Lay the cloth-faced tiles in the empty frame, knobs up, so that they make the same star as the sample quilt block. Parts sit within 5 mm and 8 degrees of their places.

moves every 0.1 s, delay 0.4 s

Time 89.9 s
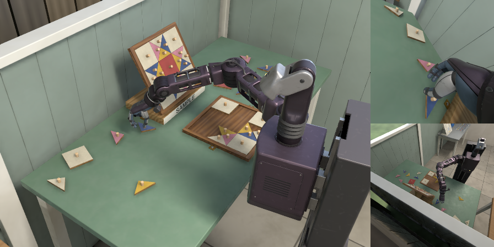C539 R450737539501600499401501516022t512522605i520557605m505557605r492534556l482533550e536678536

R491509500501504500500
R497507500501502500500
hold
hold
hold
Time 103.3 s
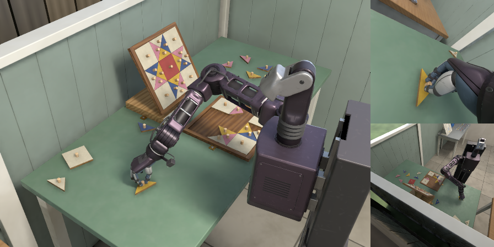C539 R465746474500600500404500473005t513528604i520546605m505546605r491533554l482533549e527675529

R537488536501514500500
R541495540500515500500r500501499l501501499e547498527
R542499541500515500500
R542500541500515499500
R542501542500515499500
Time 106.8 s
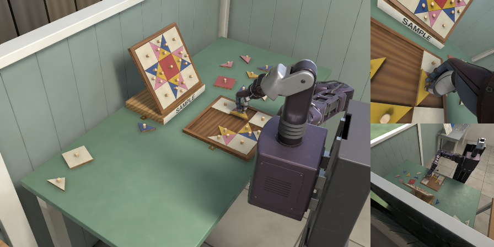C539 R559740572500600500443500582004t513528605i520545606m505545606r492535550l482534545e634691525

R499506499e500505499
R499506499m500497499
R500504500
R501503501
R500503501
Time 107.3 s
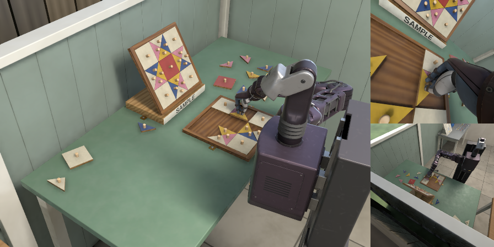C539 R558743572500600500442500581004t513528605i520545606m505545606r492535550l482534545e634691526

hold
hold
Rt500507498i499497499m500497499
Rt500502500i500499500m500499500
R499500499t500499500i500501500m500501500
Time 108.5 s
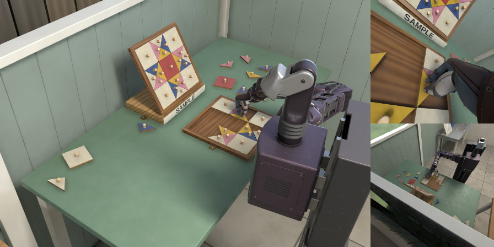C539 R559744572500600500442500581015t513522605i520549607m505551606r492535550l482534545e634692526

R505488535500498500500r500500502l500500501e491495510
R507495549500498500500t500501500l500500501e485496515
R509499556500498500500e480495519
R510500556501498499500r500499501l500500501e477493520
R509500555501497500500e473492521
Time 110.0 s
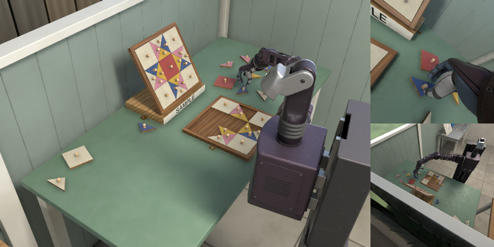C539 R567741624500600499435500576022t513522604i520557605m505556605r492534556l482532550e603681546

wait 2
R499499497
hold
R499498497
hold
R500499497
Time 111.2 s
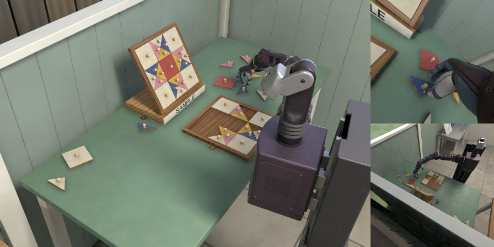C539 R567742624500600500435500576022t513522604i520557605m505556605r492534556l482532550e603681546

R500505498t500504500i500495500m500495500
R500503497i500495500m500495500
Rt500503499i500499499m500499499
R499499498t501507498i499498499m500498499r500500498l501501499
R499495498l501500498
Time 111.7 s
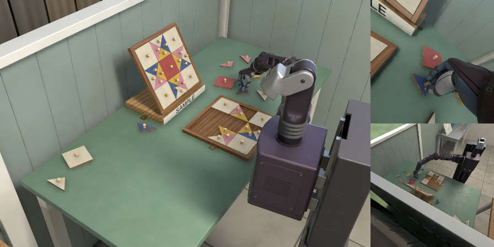C539 R568746624500600500435500576007t513529605i520549605m505549605r492534556l482532550e601681547

R499489497t501507498i499496499m500497499r500500497
R497480493t500506498l500500498
R494474487e524500492
R490474475r500500498l500501498
R485479465500501500500
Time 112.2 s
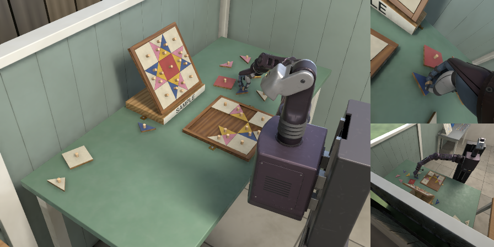C539 R567746624500600500435500576005t513530605i520548606m505548606r492534554l482533548e602681546

R481486457e530499486
R479495454500501500500m500496498r500501498l500501499
R477500451
R476500451
R476501450499501500500
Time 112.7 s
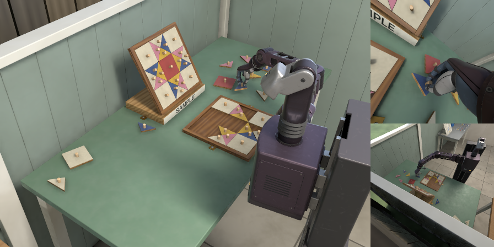C539 R563735613500600500436500577005t513530604i520547606m505548605r492534551l482533546e617682540

R477501450
R477501450e502502498
R477501451e500503500
R476501451499501500500e496503503
R477500451
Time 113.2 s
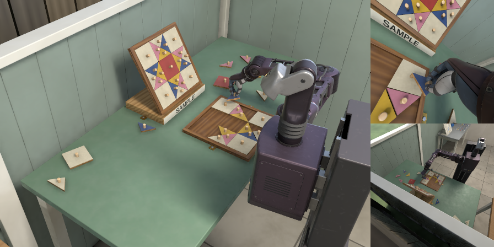C539 R551734588500600501437499578005t513530604i520547605m506548605r492535550l482534545e624681536

R477500451499501500500
R477501453
R480503458499501500500
R483505464
R488508475
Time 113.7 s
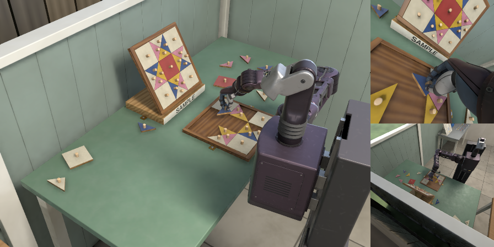C539 R540734563500600501438499579005t513530604i520547605m506548605r492535550l482534545e621681538

R493511484
R497510493
R498507497
R499504499
R500502499
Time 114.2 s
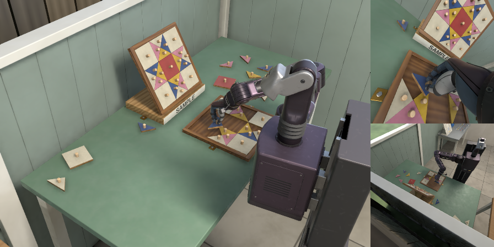C539 R532737545500600500439500579005t513530604i520547605m506548605r492535550l482534545e611681543

R500501499
hold
hold
hold
hold
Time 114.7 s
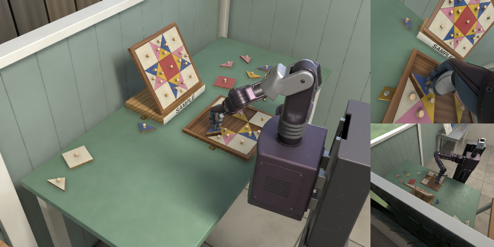C539 R531740544500600500439500579005t513530604i520547605m506548605r492535550l482534545e610681543

R500500500
R500500501
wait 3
R499502500500503500500t502506499
R499505500500505500500
R499507500500504500500
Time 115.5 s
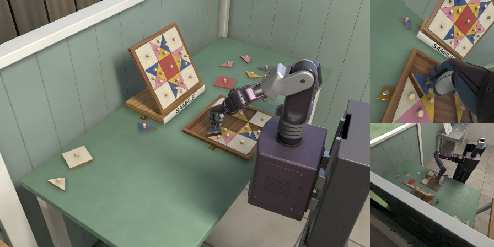C539 R532740544500600500439500579005t513530604i520547605m506548605r492535550l482534545e610681543

R499507500
R499506499t500507498m499497499
R500506499
R501504498
R501503497
R502501496
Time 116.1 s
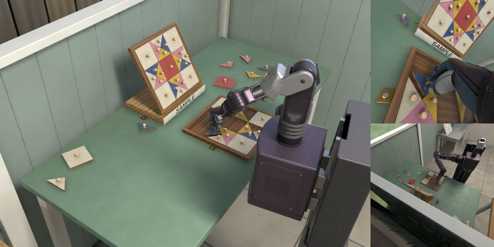C539 R531743545500600500443500582005t514530605i520547606m506547605r492535550l482534545e608681544

R502501496
R501501497
R500502498
hold
hold
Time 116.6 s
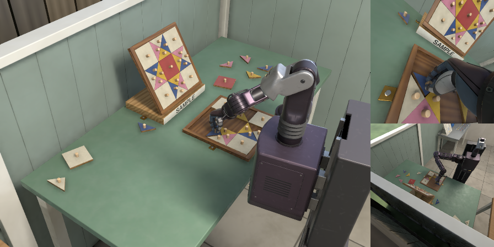C539 R532745544500600500443500582005t513530605i520547606m505547605r492535550l482534545e608681544

R499500499t500505498i500497499m500498499
Rt500502500i500499500m500499500
Rt500499500i500501500m500501500
R500499499t500497500i500504500m500503500
R500498499t500495500i500505500m500505500
R500496500t500492500i500510500m500510500r500500502l500499502
R499491500t500494500i500507500m500507500r500500503l500499503
R498485499i500504500l500499503
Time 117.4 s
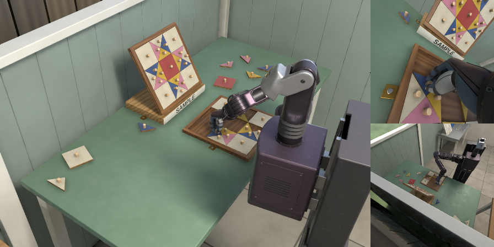C539 R532745543500600500443500582006t513529605i520548606m505548605r492535550l482534545e608681544

R491481499500499499500t500499500r499500502l500499503
R481481501500497500500m501500500r500500502l500500501
R465489501500495500500r500500502l500500501
R452496499500494500500l501500501
R446500495500494500500r500499501
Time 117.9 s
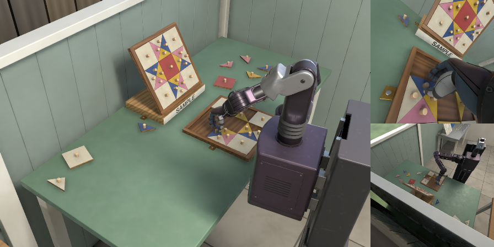C539 R531739543500600500443500582023t513522605i520557606m505557605r492535553l482533548e608680544

R447499491501494500500e445494509
R448499486501494500500r500499501e445494505
R448499484501494501500e447494499
R449500484500494501500
R448499487500493500500
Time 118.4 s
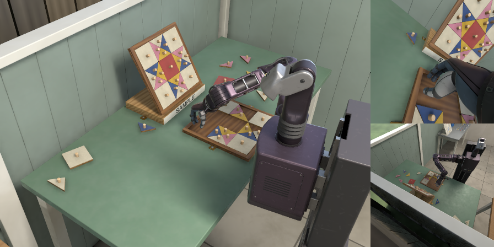C539 R508737542500600500435501576023t513521605i520557606m506557605r492534555l482533550e586679550

R449499492500493500500
R448499500500494501500
R452500513500494501500
R458500525501494501500
R468503533501494501500e482501493
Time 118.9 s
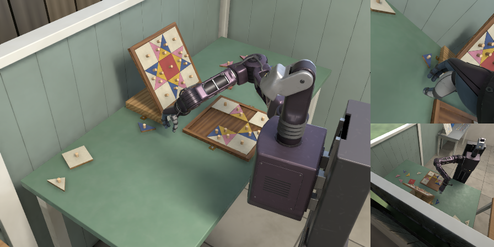C539 R481737535501600500426501568023t513521605i520557606m506557605r492534555l482533550e559677547

R477506533501494501500
R486508527501495501500
R493510517500496501500
R498509508
R501507503
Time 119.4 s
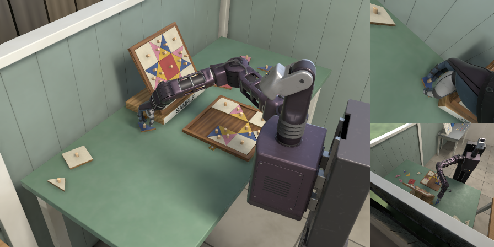C539 R461738547501600500420501559023t513521605i520557606m506557605r492534555l482533550e545678542

R501503500
hold
hold
hold
hold
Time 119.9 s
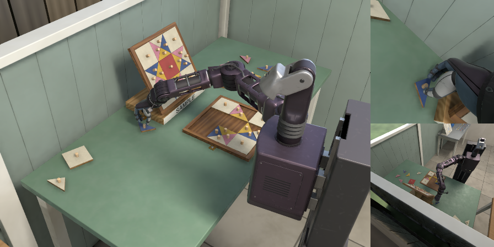C539 R459742552500600500417500556023t513521605i520557606m506557605r492534555l482533550e544681541

R501499499
R502499499
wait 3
R500504499t500506500i500494500m500495500
R500509499
R501510499t500507500i500493500m500495500
R501508499t500506500i500493500m500495500
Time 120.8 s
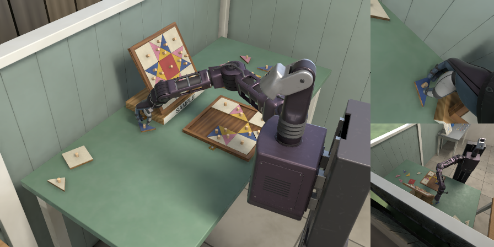C539 R459742552500600500418500557023t513521605i520557606m506557605r492534555l482533550e544681541

R501505499t500506500i500493500m500495500
R500503499t500506500i499493500m500494500
Rt500503499i499497499m500499499
Rt501508497i499496498m499497498r500500499l500500499
R501496499i499497498r500500497l500500498
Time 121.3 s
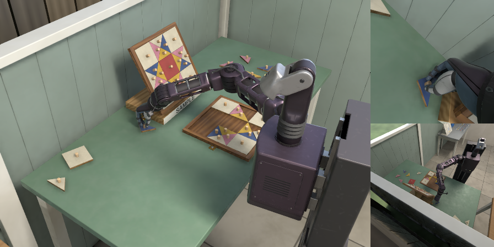C539 R459746552500600500418500557006t513530605i521548606m506550606r492534555l482533550e544683541

R502490498
R504480495l500500498
R509474489r500500498l500500498
R519474479500501500500
R529479471500502500500
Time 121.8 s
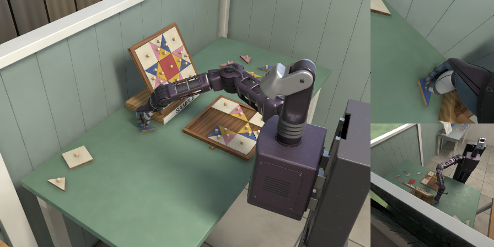C539 R459745552500600500418500557004t513531605i520546606m505549605r492534553l482533548e544683541

R540487468500502500500t500506498r500501498l500501499
R547494471500502499500
R553499484500502499500
R554500500499502499500
R552500518499502499500
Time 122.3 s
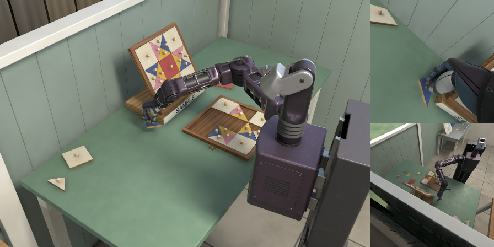C539 R471735542499600500419499558004t513531605i520546606m505549605r492534551l482533546e555678546

R547500531500502499500
R543500539500502499500
R540500541500502500500
R539500542500503500500
R540499541500503499500
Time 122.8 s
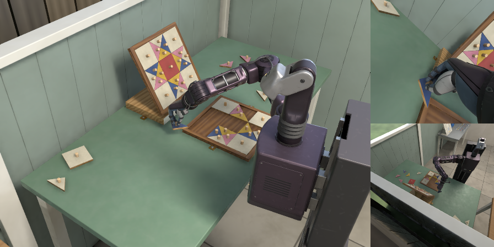C539 R497734545500600500421499561004t513531605i520546606m505549605r492535550l482534546e580679550

R543499538500502499500
R545500533500502500500e539503487
R543502525500502500500
R537505517500502500500
R527508510500502500500
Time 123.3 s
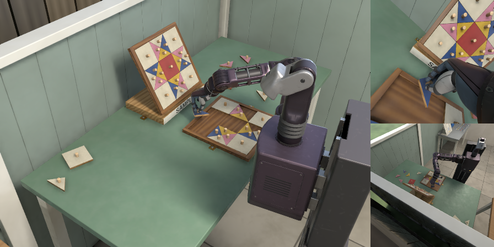C539 R518734567500600500423500564004t513531605i520546606m505549605r492535550l482534546e603679546

R516510505
R507510502500501499500
R502508500
R500505499
R499502499
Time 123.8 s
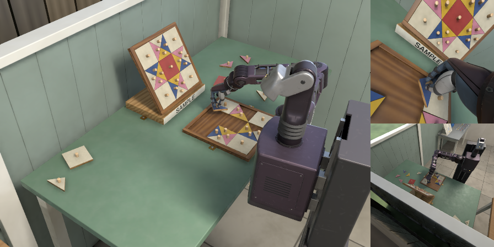C539 R535738576500600500425500567004t513531605i520546606m505549605r492535550l482534546e616680541

Re502507498
hold
Re503506498
hold
Rt499506498l500500499
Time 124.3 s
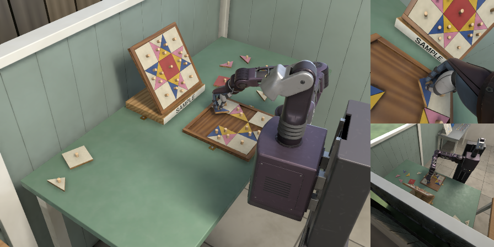C539 R536740576500600500426500567004t513531605i520546606m505549605r492535550l482534546e615680541

hold
hold
R498500499
hold
hold
hold
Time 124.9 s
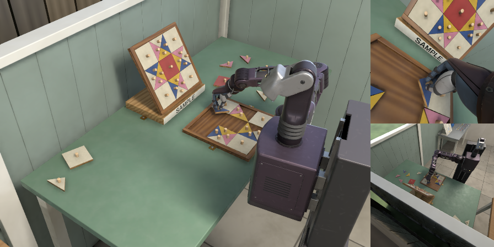C539 R536740576500600500426500567004t512531605i520546606m505549605r492535550l482534545e616680541

R499502499500499501500
R498504498500498501500
R498506498
R499506499
R500507499
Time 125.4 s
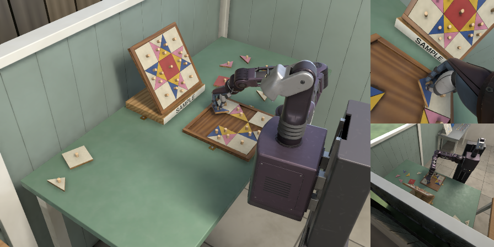C539 R535740576500600500425500567004t512531604i520546606m505549605r492535550l482534545e615680541

R500507499
R500505501
R500503502
R500502501
hold
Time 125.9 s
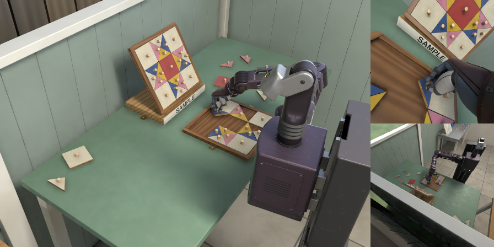C539 R535744576500600500425500566004t512531604i520546606m505549605r492535550l482534545e614680541

R500501499
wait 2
Rt501505499m500498499
R500500499t500502500i500499500m500499500
Rt500499500i500501500m500501500
Rt500497500i500503500m500503500
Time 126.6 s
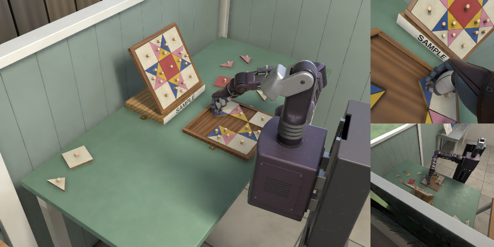C539 R535745577499600500425500566005t512530605i520546606m505550605r492535550l482534545e614680542

R500498500t500495500i500505500m500505500
R499496500t500491500i500512500m500509500r500500502l500500501
R499490499t501494500i500509500m500506500r500499504
R498484498i500505500m500502500l501498503
R492480496r500500504
R483478492r500500502l501499502
R471476486500499499500l500500501
R462475480l500500501
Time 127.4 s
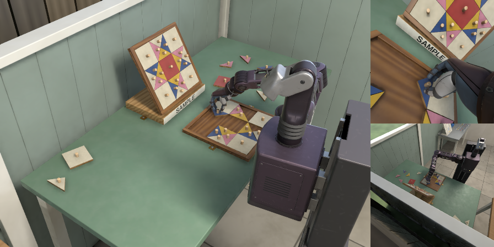C539 R535742577500600500425500566022t512522605i520557606m505558605r492534553l482533546e615680541

R457482474501499500500l500500501
R459493471501499500500
R463499467500499500500
R465500464l500501501
R467500463500499500500
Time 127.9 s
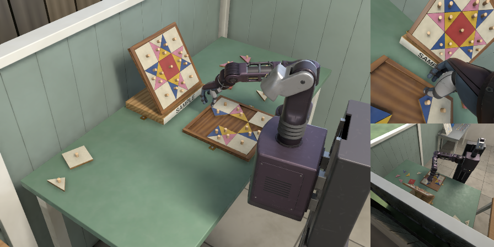C539 R520730569500600500424500565022t513522605i520557606m505557605r492534555l482532549e605680546

R467500462500498500500e463498506
R468500462e462497505
R468499462r500500501e460497502
R466499464500499500500e457499499
R463499467e454499497
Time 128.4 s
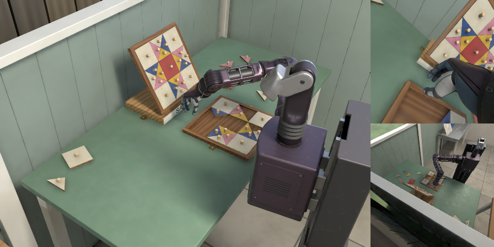C539 R502730551500600500423500563022t513522605i520557606m505557605r492534555l482533550e587680550

R460500474500499500500e454500493
R457500482e455500491
R454500494500499500500e459500489
R454499505e464500488
R456499516500499501500e469501488
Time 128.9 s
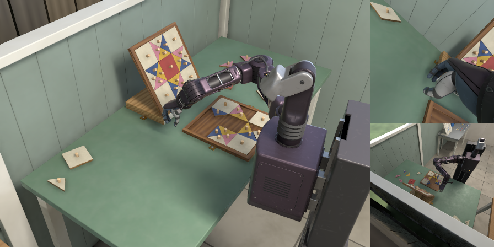C539 R484730534500600500422500562022t513522605i520557606m505557605r492534556l482533550e563679548

R459499523501499501500
R467499524501499501500
R475499522501499501500
R484499516
R491499510501499501500
